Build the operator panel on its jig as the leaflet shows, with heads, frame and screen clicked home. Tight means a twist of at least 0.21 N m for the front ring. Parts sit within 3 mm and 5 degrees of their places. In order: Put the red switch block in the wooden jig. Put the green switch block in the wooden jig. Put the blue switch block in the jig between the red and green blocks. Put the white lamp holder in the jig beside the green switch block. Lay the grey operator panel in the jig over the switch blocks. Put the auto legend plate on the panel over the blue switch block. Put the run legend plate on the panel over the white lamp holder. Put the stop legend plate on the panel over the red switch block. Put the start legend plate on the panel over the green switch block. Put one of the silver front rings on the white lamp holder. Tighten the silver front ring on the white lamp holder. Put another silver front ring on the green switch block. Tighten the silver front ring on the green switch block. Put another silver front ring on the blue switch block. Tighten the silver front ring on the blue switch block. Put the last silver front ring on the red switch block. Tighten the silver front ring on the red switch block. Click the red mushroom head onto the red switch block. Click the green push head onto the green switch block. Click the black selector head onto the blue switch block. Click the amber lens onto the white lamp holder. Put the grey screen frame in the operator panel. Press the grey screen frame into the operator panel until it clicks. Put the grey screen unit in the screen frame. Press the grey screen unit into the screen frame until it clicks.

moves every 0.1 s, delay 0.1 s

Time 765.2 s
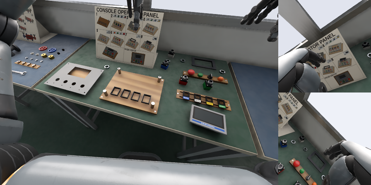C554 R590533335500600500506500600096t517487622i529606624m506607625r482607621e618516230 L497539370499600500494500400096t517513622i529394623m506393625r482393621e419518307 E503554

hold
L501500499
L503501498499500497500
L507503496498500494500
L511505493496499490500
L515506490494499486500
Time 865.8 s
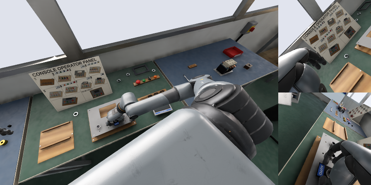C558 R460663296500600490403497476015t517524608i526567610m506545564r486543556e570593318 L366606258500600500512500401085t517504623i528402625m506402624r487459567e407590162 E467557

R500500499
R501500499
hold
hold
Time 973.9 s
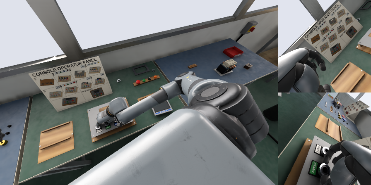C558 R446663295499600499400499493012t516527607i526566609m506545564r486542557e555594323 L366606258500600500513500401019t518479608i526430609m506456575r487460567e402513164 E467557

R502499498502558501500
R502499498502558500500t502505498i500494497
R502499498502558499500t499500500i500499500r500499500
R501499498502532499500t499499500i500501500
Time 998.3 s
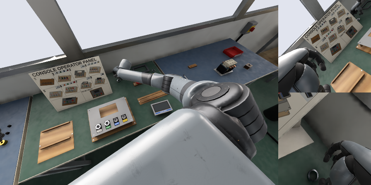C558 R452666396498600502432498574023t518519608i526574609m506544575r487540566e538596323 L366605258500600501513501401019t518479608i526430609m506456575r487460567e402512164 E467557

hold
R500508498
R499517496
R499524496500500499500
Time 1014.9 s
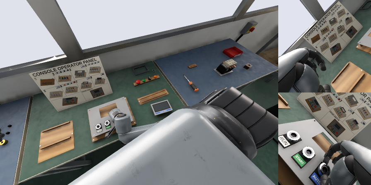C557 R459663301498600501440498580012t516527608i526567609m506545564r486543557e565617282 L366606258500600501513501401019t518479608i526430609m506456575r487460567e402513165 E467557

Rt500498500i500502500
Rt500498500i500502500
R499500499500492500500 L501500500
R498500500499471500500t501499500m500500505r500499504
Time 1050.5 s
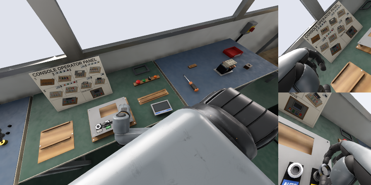C558 R473659308499600502496498600013t517526607i526566609m506545566r487542558e564618273 L366606258500600501513501401019t518479608i526430609m506456575r487460567e402512165 E467557

hold
R500500500
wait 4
R501500501
hold
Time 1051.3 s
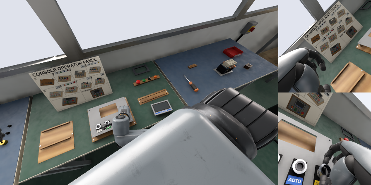C558 R472660306500600501496499600013t517526607i526566609m506545566r487542558e564618272 L366606258500600501513501401019t518479608i526430609m506456575r487460567e402512165 E467557

hold
hold
R500500499501500500500
R500501499
R500503499
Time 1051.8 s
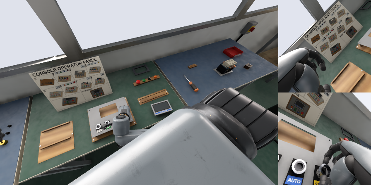C558 R472660306500600502496498600013t517526607i526566609m506545566r487542558e564618272 L366606258500600501513501401019t518479608i526430609m506456575r487460567e402512164 E467557

R500504500
R500504500
R500504500
R500504500
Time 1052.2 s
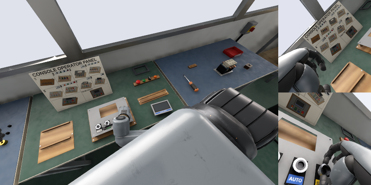C558 R472661306500600502496498600013t517526607i526566609m506545566r487542558e564618272 L366606258500600501513501401019t518479608i526430609m506456575r487460567e402512165 E467557

R500503500
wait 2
Rt500501499i500498499
R500501500t500500501i500499500
Rt500499500i500501500
Rt500498500i500502500
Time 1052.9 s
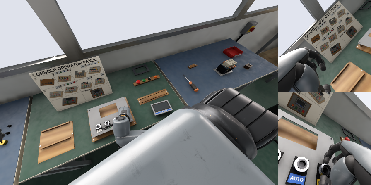C558 R472663306500600502496498600013t517526607i526566609m506545566r487542558e564618272 L366606258500600501513501401019t518479608i526430609m506456575r487460567e402512165 E467557

Rt500497500i500502500
Rt500497500i500503500
hold
Rm500499504r500499504
R501499500500488500500m500499507r500499505
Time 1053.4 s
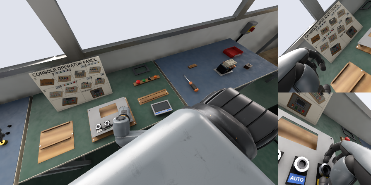C558 R472663306500600502496498600019t517522607i526570609m506545566r487542558e564618272 L366606258500600501513501401019t518479608i526430609m506456575r487460567e402512164 E467557

R501498501500466500500m500499507r500499506e532483531
R501497502500452500500r500500505
R501498502499448500500m500500502e539464552
R500499501498447500500r500500502
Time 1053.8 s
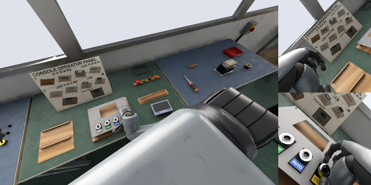C558 R472662307499600503446497584019t517522607i526570609m506543574r487541565e575612283 L366606258500600501513501401019t518479608i526430609m506456575r487460567e402512165 E467557

R498499501499446501500e519453558
R497499500499446501500m500500501
R497499500498448500500
R498498501498452500500
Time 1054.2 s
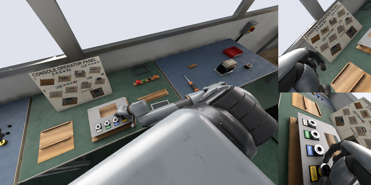C558 R472663306498600502404498530019t517522607i526570609m506543574r487540566e583593307 L366606258500600501513501401019t518479608i526430609m506456575r487460567e402512164 E467557

R499498503498459501500e475453548
R499499502498463501500
R498499500499465500500
R498499501499469500500e452456533
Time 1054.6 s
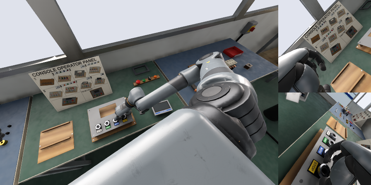C558 R471663305498600500406498465019t517522607i526570609m506543575r487540566e572573329 L366605258500600500513500401019t518479608i526430609m506456575r487460567e402512164 E467557

R499499501499471499500e458465523
R499499501500471499500e469485512
R499500499500464499500e477507504
R500500497499455499500i500499500
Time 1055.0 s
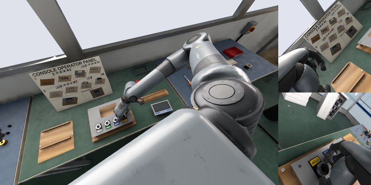C558 R472663307498600500436499424019t517522607i526571609m506543575r487540566e557560339 L366606258500600501513501401019t518479608i526430609m506456575r487460567e402512164 E467557

R500499496498450499500t500505500i500499500
R499499497499448499500
R499500497499446499500
R499500498500446499500t500502500e451504497
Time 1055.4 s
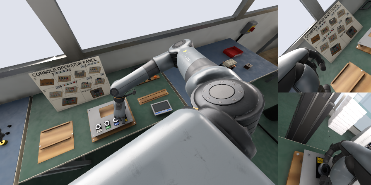C558 R472663305499600498505498400015t517526608i526570609m506543575r487540566e543566339 L366606258500600500513500401019t518479608i526430609m506456575r487460567e402512164 E467557

R499500499500475499500 L500500499
R499500500500520499500t500502500
R501500501500548499500t500501499i500496499
R502499502500556500500t501508497i499489496m500500497r500500498e547490502 L503498502
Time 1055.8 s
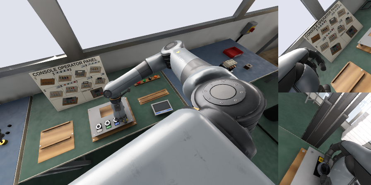C557 R472663306500600498514498401013t517527608i526570609m506543575r487540566e536567339 L366606258500600501513501401019t518479608i526430609m506456575r487460567e403512165 E467557

R502499502500553501500t502514494i499484492r500500497
R500499502501547501500t503516493i499484492m500500497r500500497
R500499502501542500500t504517493i499483491m500500497r500500497
R500499502500538501500m500500497r500500497
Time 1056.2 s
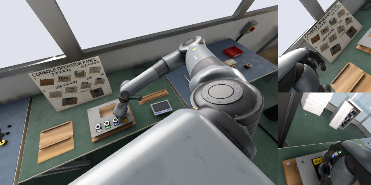C558 R471663306500600499443499418010t516529607i526568608m506543572r487540563e552563339 L366605258500600501513501401019t518479608i526430609m506456575r487460567e402512165 E467557

R500499500499534502500m500500497r500500497e536515485 L500500500
R500499499499531501500t503516493i499483492m500500497r500500497
R500499499500532501500t503513495i499486494m500500497
R500499498501536501500t504514494i499484492m500500497r500501497
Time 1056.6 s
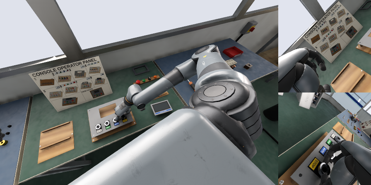C558 R471663306499600498410498456010t516529607i526567609m506544567r487541559e567568333 L366606258500600500513500401019t518479608i526430609m506456575r487460567e402512164 E467557

R501500498501540500500t504517493i499483491m500500497
R501500499501544500500t504517492m500501498
R501500499501550501500r500501499
R501500499502556501500m500501499
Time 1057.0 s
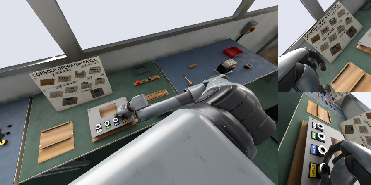C558 R472663306499600499400499507010t515528607i526567609m506544564r487541557e582588313 L366606258500600501513501401019t518479608i526430609m506456575r487460567e402512164 E467557

R501500499502558500500t505516493i499484491
R500500499502558499500t502509497i499491496e473546431
R500500499501558499500t500501500i500499500 L499501500
R500500499501536499500t500499500i500501500m500500501
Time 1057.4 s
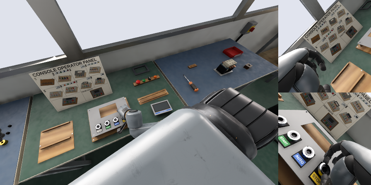C557 R472663307498600501449498586011t515528607i526567609m506545563r486542556e579610282 L366606258500600501513501401019t518479608i526430609m506456575r487460567e402512165 E467557

R500500500501491499500t500498500i500502500
R500500502500457500500i500502500e531475546
R500500502499445500500t500498500i500502500
R500500502499442500500t500498500e522454569
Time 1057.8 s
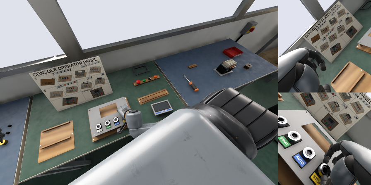C557 R472662307499600502432498573015t515526608i526569609m506545564r486542556e579610282 L366606258500600501513501401019t518479608i526430609m506456575r487460567e402512165 E467557

R498499501499442500500m500499500r500499501
R497499501498446500500t501498500m500499504r500499505
R497499501498453500500m500499505r500499505
R498499501498458500500t502499500m500500506r500499506
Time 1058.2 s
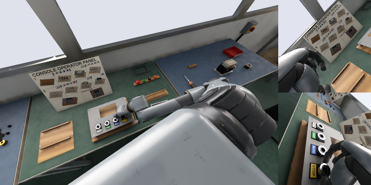C558 R472663306498600501400498500017t515523608i526571609m506544567r487541560e583590311 L366606258500600501513501401019t518479608i526430609m506456575r487460567e402512164 E467557

R499499501498462500500t501499500m500500505r500499505
R499499501499466500500m500500504e458452543
R499499501499468500500
R499499501499468500500m500500502r500500501e456466525
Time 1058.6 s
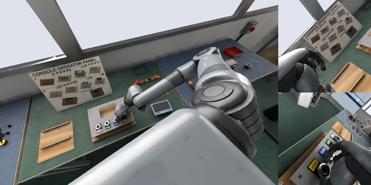C558 R471663306498600500412498453018t517522608i526571609m506544572r487540565e568570332 L366606258500600500513500401019t518479608i526430609m506456575r487460567e402512164 E467557

R499500500500465499500r500500501e465488513
R499500497499460499500e473509504
R500499496498457499500t501503500r500500501
R500499496498450499500t501505500
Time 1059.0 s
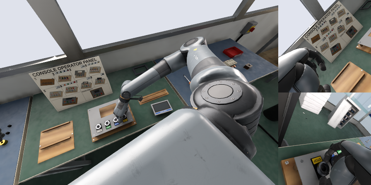C558 R472663307498600499447499415018t517522608i526571609m506543574r487540566e555564339 L366606258500600501513501401019t518479608i526430609m506456575r487460567e402512165 E467557

R499500497499444499500
R499500497499442499500e448506499
R499499497500453499500
R499499498500494499500t500501500
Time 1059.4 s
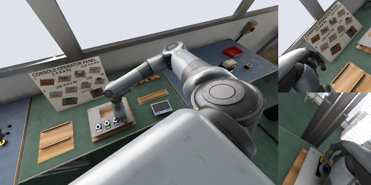C558 R472664305500600498523498403014t518527608i526571609m506544574r487540567e536569338 L366606258500600500513500401019t518479608i526430609m506456575r487460567e402512164 E467557

R500500500500535499500
R502499502500554500500t500501499i500495498r500500499e545493502
R503499502500556501500t501508496i499488495m500500497r500500497
R502499501499551501500t502515494i499483492
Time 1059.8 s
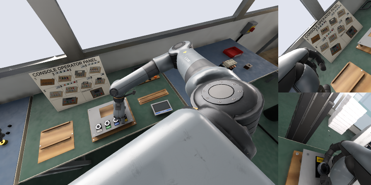C558 R471664306500600499493499400013t517527608i526570609m506544574r487540567e543568339 L366606258500600501513501401019t518479608i526430609m506456575r487460567e402512165 E467557

R500499501500545501500t502515494i499483492m500500497r500500497e533489497
R499499501500541500500t503516494i499482492m500500497r500500497
R499499500500537501500t503516493m500500497r500500497e533507489
R500499499500534502500m500500497r500500497e542528477
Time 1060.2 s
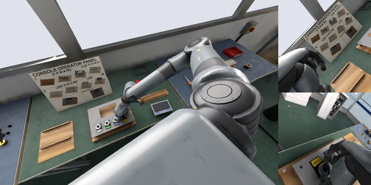C557 R472663307500600499426499433011t517528607i526568609m506544570r487540562e558563338 L366606258500600501513501401019t518479608i526430609m506456575r487460567e402512165 E467557

R500499499500534501500i499483491m500500497r500500497
R500500499500536501500
R500500499501539501500t503517492m500500497r500501498
R500500499501542500500 L499500498
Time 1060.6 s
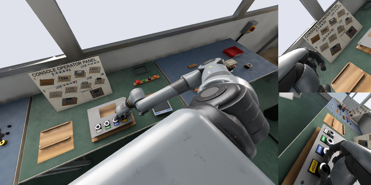C558 R471663306499600499404498473011t516528607i526568609m506544567r487540559e575577325 L366605258500600500513500401019t518479608i526430609m506456575r487460567e402512164 E467557

R501500499501549500500
R501500499501555501500m500501498r500501499
R501500499502558500500 L500500501
R501500499502558499500t503511496i499488495m500501500
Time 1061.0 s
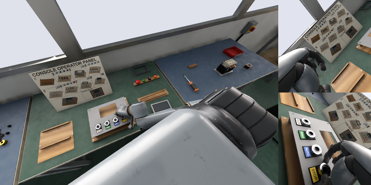C558 R472662306498600500410498543011t515528607i526568609m506544564r487541557e584599298 L366605258500600501513501401019t518479608i526430609m506456575r487460567e402512164 E467557

R501500499502558499500t501503499i500497499m500499501e462539433 L499501500
R501500499502551499500t500499500i500501500r500499501
R500500500501529499500t500498500i500502500
R500500500500510500500t500498501i500502500
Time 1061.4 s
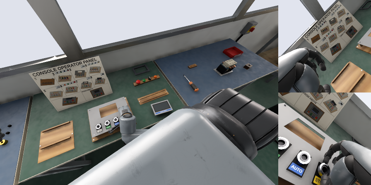C557 R473662306499600502475498597013t515527607i526569610m506544564r487541557e571616270 L366606258500600501513501401019t518479608i526430609m506456575r487460567e402512165 E467557

R501501500t500498500i500503500
Rt500498500i500502500
R500501500500496499500
R499500501500476499500t501499500m500500504r500500503e521489524
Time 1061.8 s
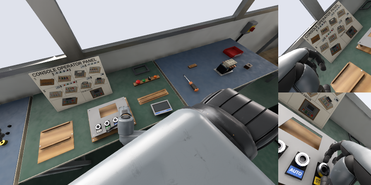C558 R472662306499600502478498598017t515524608i526571610m506544564r487541558e568617267 L366605258500600500513501401019t518479608i526430609m506456575r487460567e402512164 E467557

R499500502499455500500t502498500m500500506r500499505
R501499502499445500500i500499499m500500506r500499506e539465560
R501499502499443501500m500500506r500500505
R499499502499442501500
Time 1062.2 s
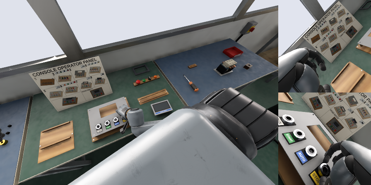C558 R472663306499600502423498564018t517523608i526571609m506543571r487540564e580609284 L366606258500600501513501401019t518479608i526430609m506456575r487460567e402512165 E467557

R497498501498443500500m500500503r500500502
R497498501498450500500e485444572
R498498502498456501500
R499499502499460500500
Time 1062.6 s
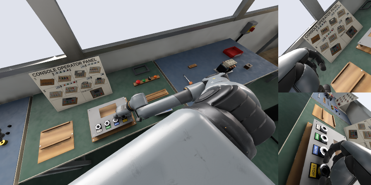C558 R472663306498600501401498489018t517522608i526570609m506543574r487540566e582587314 L366606258500600501513501401019t518479608i526430609m506456575r487460567e402512164 E467557

R500499502499464500500
R500499501499467500500
R499499501499468499500e457467527
R498500500499465499500
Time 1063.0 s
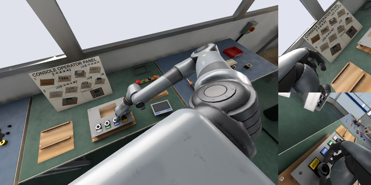C558 R472663306498600500420498440018t517522608i526570609m506543575r487540566e566568334 L366606258500600500513500401019t518479608i526430609m506456575r487460567e402512164 E467557

R498499498499460499500
R499499497499456499500t500503500
R500499497498451499500t500505500
R500500498499446499500e453509501
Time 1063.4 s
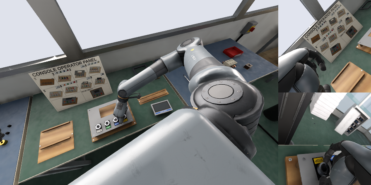C558 R472663306499600499469499405017t517524608i526571609m506543575r487540566e551564339 L366605258500600501513501401019t518479608i526430609m506456575r487460567e402512164 E467557

R499500498499443499500
R499500498499450499500
R499499498500490499500t500501500
R500499500501533499500t501500499i500496499e525495503
